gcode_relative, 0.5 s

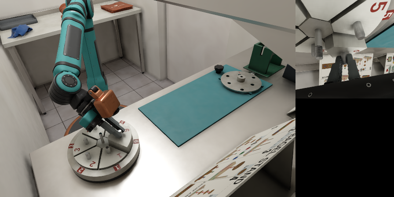R 544 -131 93, 66 37 -65, -49 87 0, 13. Camera 982 -316 583, -64 46 -61, 63 77 -7

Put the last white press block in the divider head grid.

G91 G1 X0.5 Y0.7 Z-20.8 A0.0 B0.0 C0.0 S0.0
